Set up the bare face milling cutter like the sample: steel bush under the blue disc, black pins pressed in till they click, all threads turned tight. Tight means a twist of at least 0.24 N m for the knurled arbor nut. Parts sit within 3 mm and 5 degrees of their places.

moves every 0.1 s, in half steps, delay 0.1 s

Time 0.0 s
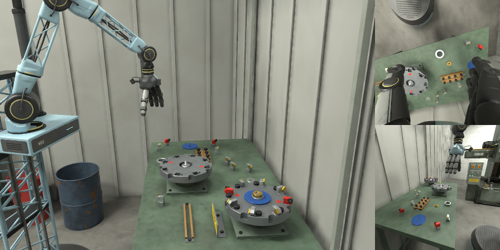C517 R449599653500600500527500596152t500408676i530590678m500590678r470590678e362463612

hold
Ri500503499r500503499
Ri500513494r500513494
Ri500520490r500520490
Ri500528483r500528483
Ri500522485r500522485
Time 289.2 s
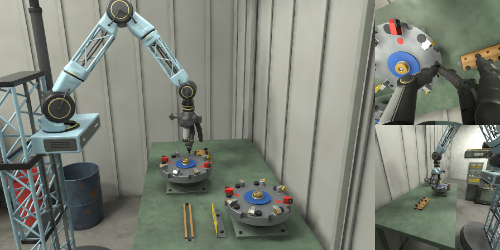C517 R499640620500600500533500594000t500489676i530598675m500511679r470594676e426480624

R500504500498502498500
R500506500499502496500
R500510500498500498500
R500510500
R500512500
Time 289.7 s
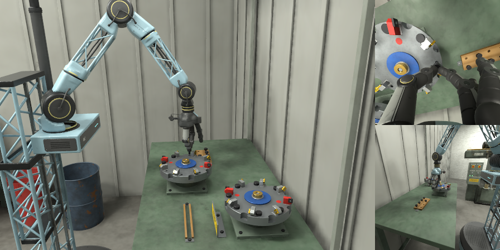C517 R499641620502600499534500594000t500489676i530598675m500511679r470594676e426481625

R500510500
R500510500
R500510500
R500512500
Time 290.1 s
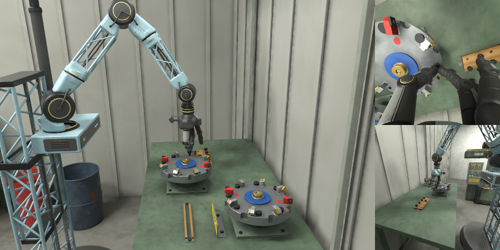C517 R499644620501600499534500594000t500489676i530598675m500511679r470594676e427482625

R498514500
R500516500
R500516500
R500516500
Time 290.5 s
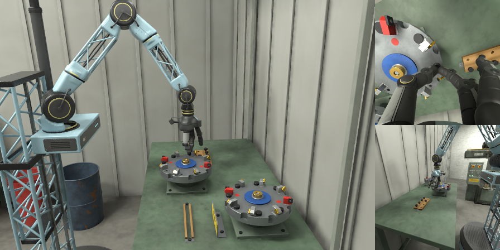C517 R499646620501600499534500594000t500489676i530598675m500511679r470594676e429483625

R500520500
R500524500
R500528500
R500524500
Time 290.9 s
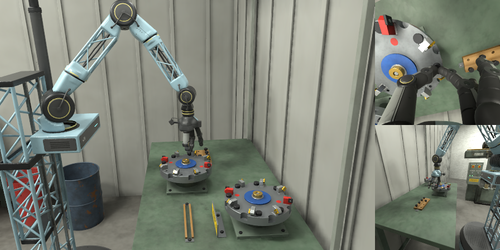C517 R499646620502600499534500594000t500489676i530598675m500511679r470594676e429483625

R502502500
hold
hold
hold
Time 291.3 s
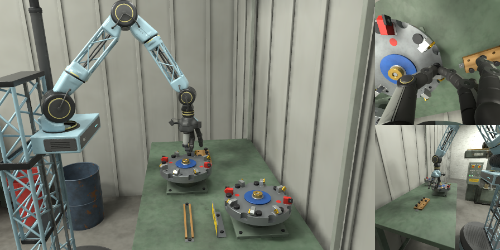C517 R499647620501600499534501594000t500489676i530598675m500511679r470594676e429484625

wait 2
R500500498
Rt500513494i500506496m500480490r500508496
Rt500502497i500518488m500493496r500520489
Rt500495499i500519488m500502499r500519489
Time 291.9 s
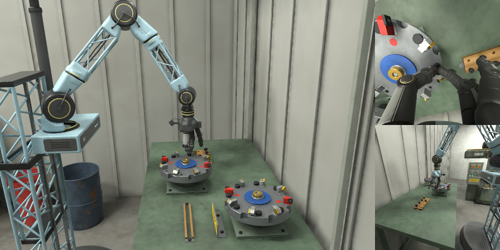C517 R499647620501600499534500594000t500489676i530604672m500511679r470602672e429483625

R500498500t500494500i500516489m500504500r500520487
Rt500493501i500511491m500504500r500514489
Ri500508493
Rt500497500m500501500
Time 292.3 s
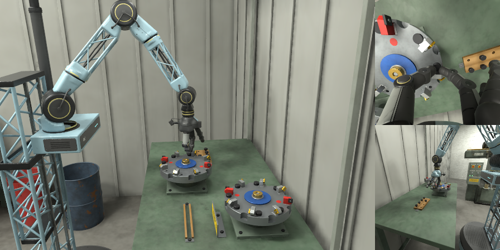C517 R499647620502600499534500594007t500484676i530620660m500514678r470622660e429483625

R500502500t500499500i500503498
Rt500501500
hold
hold
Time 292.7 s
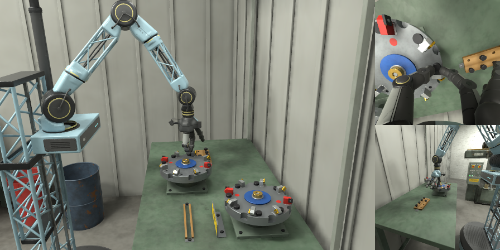C517 R499647620501600499534500594009t500483676i530625657m500515678r470624657e429483625

R500486500
R501472504
R506458519500504500500
R513452538500512500500
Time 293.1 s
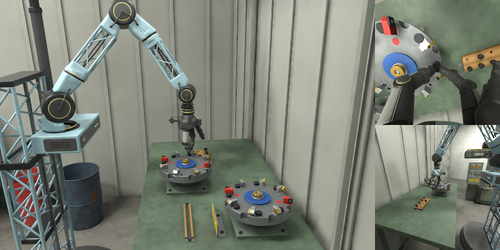C517 R499643621502600499534500594008t500483676i530625657m500515678r470624657e428482625

R525464570500522500500
R535482598500528500500e493522566
R543502615500532500500e505540579
R544514621500534500500e511550580
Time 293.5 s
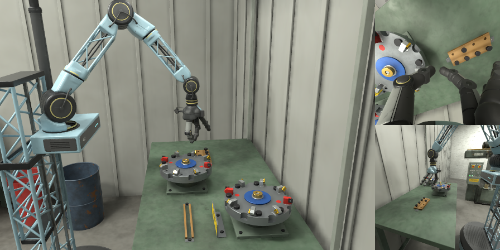C517 R506637638501600499550500587008t500483676i530625657m500515678r470624657e424482634

R542524619502534500500e516558579
R543530617502534500500
R543538617502534500500
R543542615502532498500
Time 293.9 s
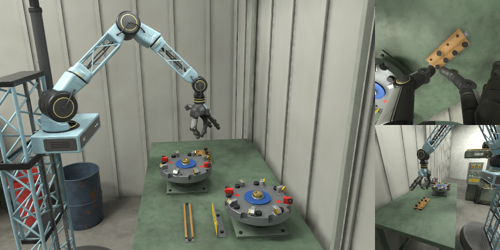C517 R516643666500600499573501568008t500483676i530625657m500515678r470624657e428499655

R538548604502528498500
R532550591502526498500e517576557
R524548564502518498500
R515542540502510498500
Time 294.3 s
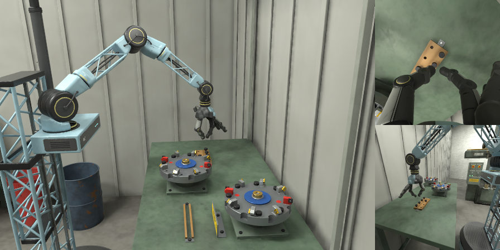C517 R523653685499600499584501554008t500483676i530625657m500515678r470624657e431512665

R508530515502506498500
R504520503
R502510498
hold
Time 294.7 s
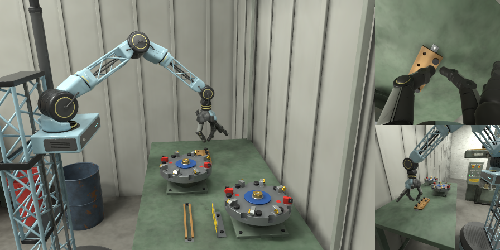C517 R524659689500600500586500551008t500483676i530625657m500515678r470624657e433519668

hold
hold
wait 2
R498498498
hold
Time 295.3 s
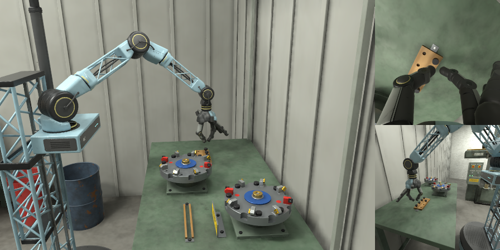C517 R524659688500600500586500551008t500483676i530625657m500515678r470624657e433519668

hold
hold
R498512500
R498524500
R498536500
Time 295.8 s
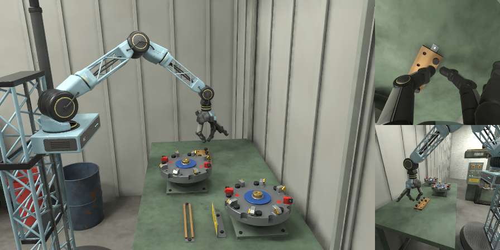C517 R524660688500600500586500551008t500483676i530625657m500515678r470624657e433519668

R498538500
R498534500
R500524500500498500500t500502500m500498500
R500514500t500505500m500495500
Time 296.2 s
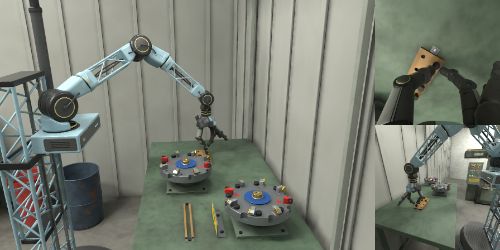C517 R524667688500600500586500551008t500483676i530625657m500515678r470624657e436523669

R500506498t500505500
R500502500t500505500m500495500
R500504500t500506500m500495500
Rt500507497i500498502m500489496r500498502
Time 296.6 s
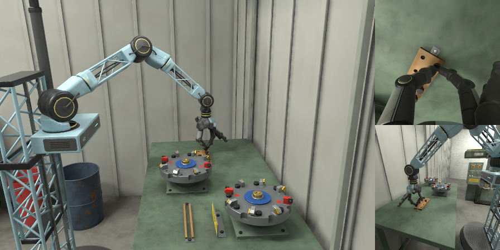C517 R523669688500600500586500551003t500486676i530625657m500512679r470624657e436524669

Rt500514494i500493506m500479490r500493506
R500504500t500518491m500472485r500493506
R500492498i500492506r500492506
R500476498i500492506r500492506
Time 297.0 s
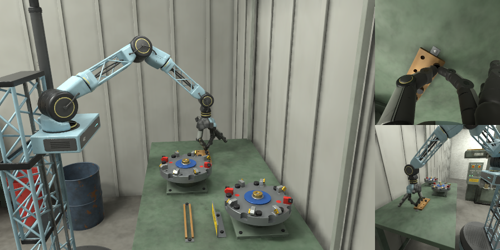C517 R523669688500600500586500551000t500488676i530619662m500510679r470618662e436524669

R499446492i500492506r500492506e482468498
R496426481500502500500i500492505r500492505
R494416453i500492505r500492505
R495418419500504500500i500492505r500492505
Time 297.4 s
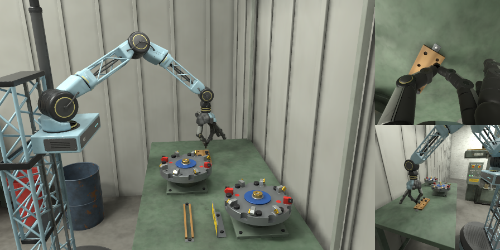C517 R523657685500600500586500551000t500488676i530609669m500510679r470609669e432514666

R492428394i500492505r500492505
R489442386500504502500i500493504r500492504e489438446
R490454380500504502500e493448447
R491460376500504502500
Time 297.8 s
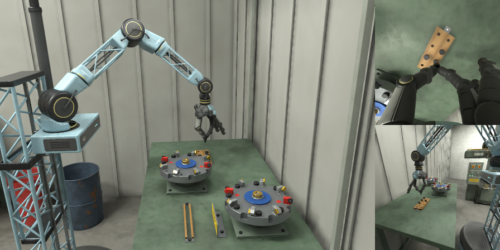C517 R522644666501600500587499549000t500488676i530601674m500510679r470600674e430502657

R491464372500506502500i500498501r500496501
R489470371498506502500
R489478373498504500500e501470448
R491484376500504500500e505476448
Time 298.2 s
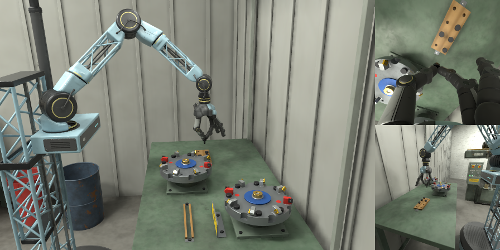C517 R519636638500600500589500546000t500488676i530598675m500510679r470595676e429492643

R492494384500504502500
R492504398498504502500
R493520430
R497528461
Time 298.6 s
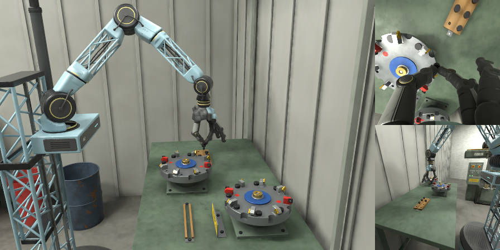C517 R518634614500600500590500543000t500488676i530598675m500510679r470594676e432488632

R500526484
R501520496
hold
hold
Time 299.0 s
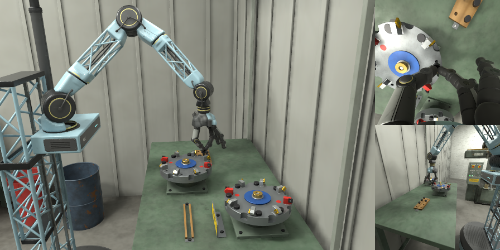C517 R517640608500600500590500543000t500488676i530598675m500510679r470594676e435490630

hold
hold
R500502500
R500506500
R500510500
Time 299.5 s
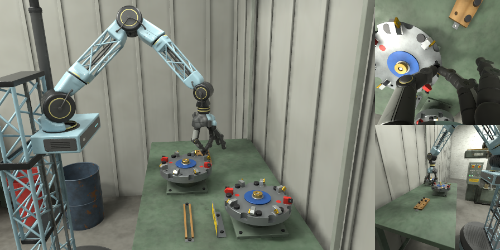C517 R517640608500600499590500543000t500488676i530598675m500510679r470594676e435490630

R500510500
R500510500
R500512500
R500512500
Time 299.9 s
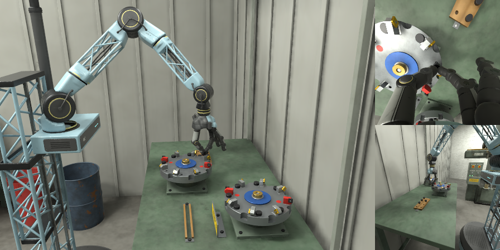C517 R517643608500600499590500543000t500488676i530598675m500510679r470594676e436491630

R500510500
R500510500
R500512500
R500514500
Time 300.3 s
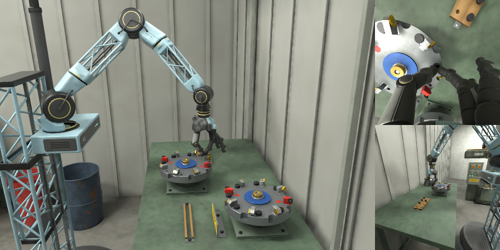C517 R517645608500600499590500543000t500488676i530598675m500510679r470594676e438493630

R500516500
R500514500
R500518500
R500522500
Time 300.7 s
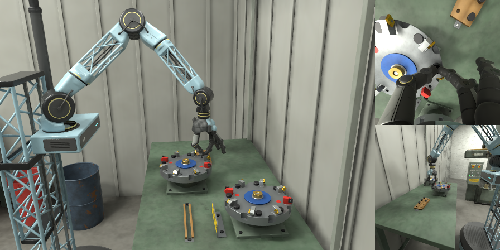C517 R517646608500600500590500543000t500488676i530598675m500510679r470594676e439494630

R500524500e509514509
R500520500e509514509
R500516500e505508505
R500510500e502504500
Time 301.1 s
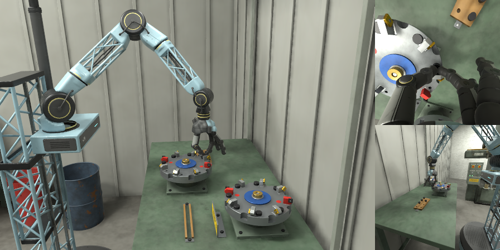C517 R517647609500600500590500543000t500488676i530598675m500510679r470594676e439495631

R500506500e502502500
Re502502500
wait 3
R500502498t500516492i500502499m500475487r500503499
R500500498t500508496i500512493m500486493r500512494
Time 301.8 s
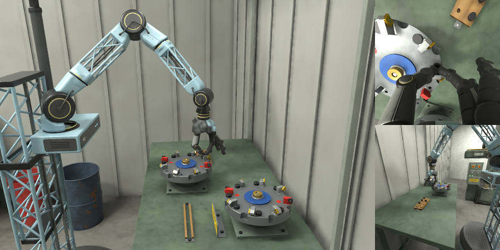C517 R517647609500600499590500543000t500488676i530598675m500510679r470594676e439494631

Rt500499499i500516490m500500498r500522488
Rt500495500i500522485m500505500r500521487
Rt500495500m500505500r500516489
Rt500494500i500511491r500512491
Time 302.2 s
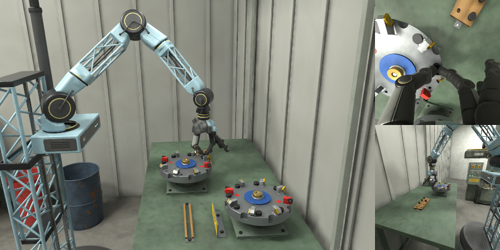C517 R517647608500600500590500543002t500486675i530617663m500512678r470615664e439494631

R500498500t500496500
R500486500
R499474504500502500500t500498501i500503497
R504468519500510500500t500500501i500504496
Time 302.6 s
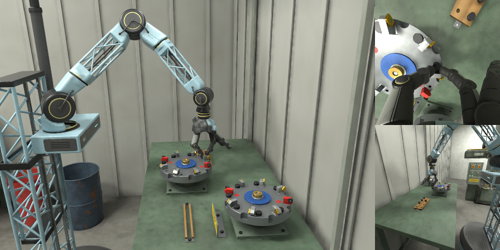C517 R517645609500600500591500542010t500482676i530622660m500515678r470625657e437493631

R507472539500518500500t500501500
R515488569500532500500t500502500
R520508593500542500500
R523530612500550500500e499550585
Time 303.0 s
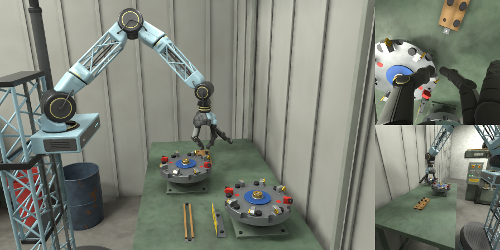C517 R519641619500600500597500525009t500482676i530622660m500515678r470625657e435493636

R525542616500554500500e500562589
R521548610500550500500e501564579
R518548591500542498500e504558563
R513546564502530498500e504548545
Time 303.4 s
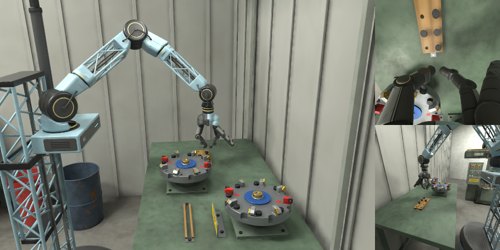C517 R524650643499600499599501488009t500483676i530622660m500515678r470625657e435506654

R509540540502518498500e506536527
R504530517500508498500
R501520504
R500508500
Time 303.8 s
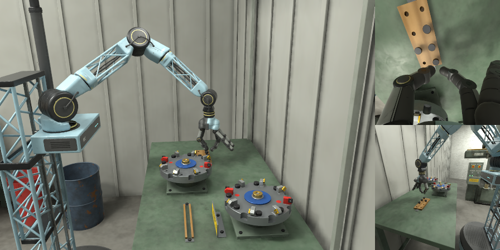C517 R526658651500600499597500475009t500483676i530622660m500515678r470625657e436514662

R500502498502500500500
hold
hold
R496512497
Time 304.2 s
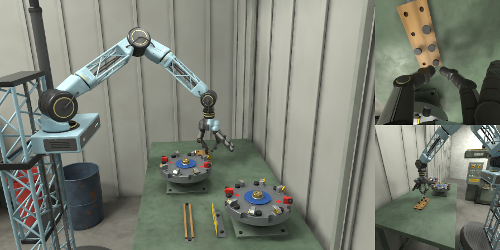C517 R526659651500600500597500475009t500483676i530622660m500515678r470625657e437515661

R495526495
R497536494
R499538496500500498500
R498532500
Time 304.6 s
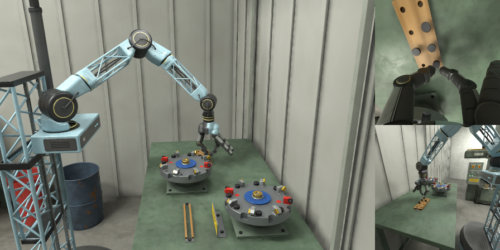C517 R525665650500600500597500475009t500483676i530622660m500515678r470625657e438517661

R498522500t500502500i500503497m500498500
R500514498t500505500m500494500
R500508498t500505500
Rt500505500m500494500
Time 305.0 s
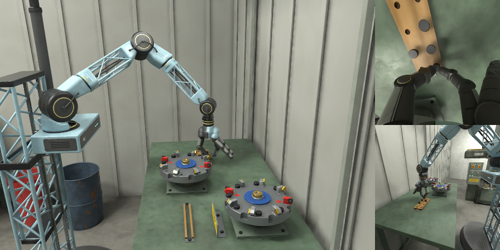C517 R525669650500600500597500475004t500485676i530621660m500512679r470625657e440520661

R500504500t500506499m500500499
Rt500508497i500502498m500488495r500498501
Rt500514494i500499501m500478490r500495505
R500504500t500517491i500495504m500471485r500493506
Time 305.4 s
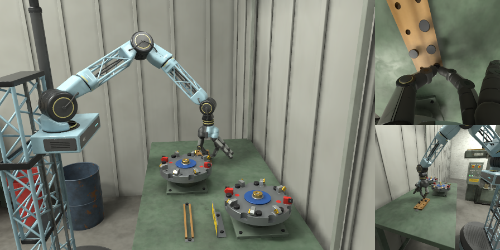C517 R525669650501600500597499475000t500488676i530620661m500510678r470623658e440519661

R500492500i500493506m500472486r500492506
R498474500i500492506r500492506
R498442498i500493505r500492506
R499414492i500495503r500492505e471452494
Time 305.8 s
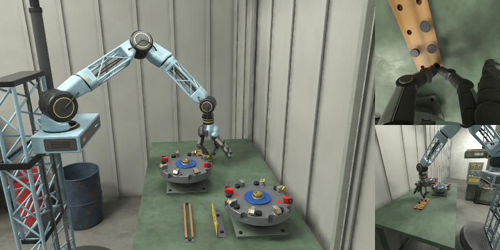C517 R525665650500600500597500475000t500488676i530611668m500510679r470614665e439518661

R498398467500502500500r500492505e468442484
R496398441i500501499r500492505e472436468
R494410410500504502500r500492505e482440453
R494424392500506502500r500492505e491448448
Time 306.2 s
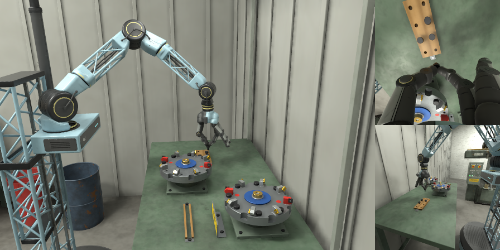C517 R524644641501600500597499474000t500488676i530603673m500510679r470605671e433505657

R494442382500506502500e499456445
R495454376500506502500e506464444
R493468372500506502500e512474443
R491482372500506500500e516484444
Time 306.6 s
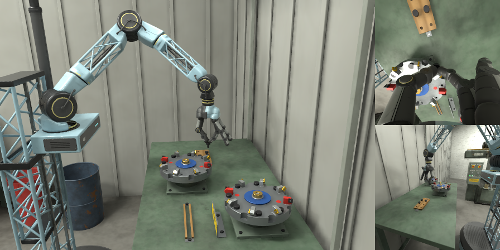C517 R523632615500600500595500470000t500488676i530603673m500510679r470598675e432495645

R492498378500506500500
R494516392498506502500
R498536425
R499546462
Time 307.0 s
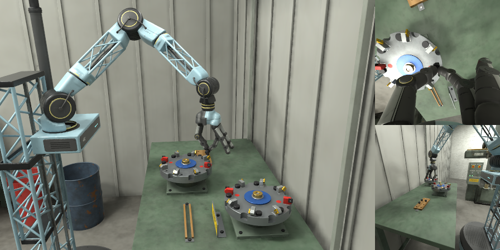C517 R522633590500600500594500466000t500488676i530603673m500510679r470598676e437493633

R500536486
R499520496
R500510502
hold
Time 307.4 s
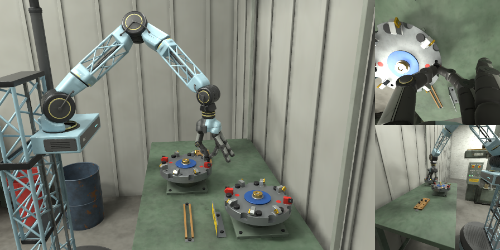C517 R521640587500600500594500466000t500488676i530603673m500510679r470598676e442497630

hold
hold
hold
R498502502498500498500
R498506502499500496500
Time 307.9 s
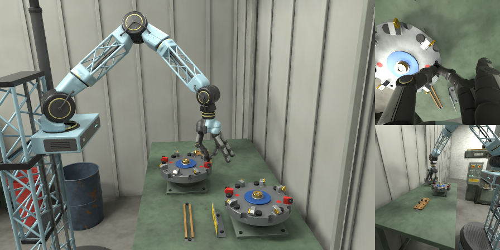C517 R522640587500600499594500466000t500488676i530603673m500510679r470598676e442497630

R498510502
R500512498
R500512498
R500510500
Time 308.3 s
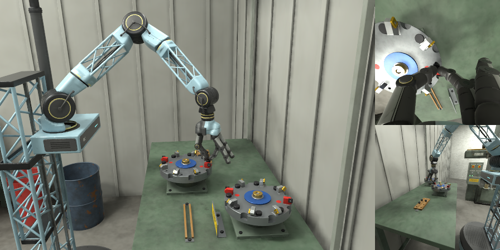C517 R521643588502600499594498466000t500488676i530603673m500510679r470598676e442497630

R498510500
R500510500e505508509
R500512500e505510509
R500514500e506508503
